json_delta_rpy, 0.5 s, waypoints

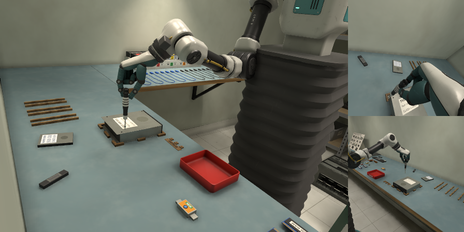R 573 -256 979, 18 -1 -98, 64 -76 12, 1, tips 20 37 124, 15 62 125, 6 44 67, -10 41 59, -21 38 54. Base. Camera 978 338 1226, -66 -64 -40, -72 68 9

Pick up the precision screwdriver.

{"arm": {"position": {"x": 12.3, "y": 24.8, "z": -2.2}, "rotation": {"roll": -0.2, "pitch": -0.2, "yaw": 43.7}, "grip": 0.00, "thumb": {"thumb_x": -0.3, "thumb_y": 4.5, "thumb_z": -1.3}, "index": {"index_x": 0.3, "index_y": -5.1, "index_z": -1.4}, "middle": {"middle_x": -0.1, "middle_y": 0.1, "middle_z": 0.0}, "ring": {"ring_x": -0.3, "ring_y": 0.3, "ring_z": -0.3}, "little": {"little_x": 0.5, "little_y": 0.5, "little_z": 0.1}}, "base": {"forward": 0.0, "left": -0.2, "turn_left": 0.0}}
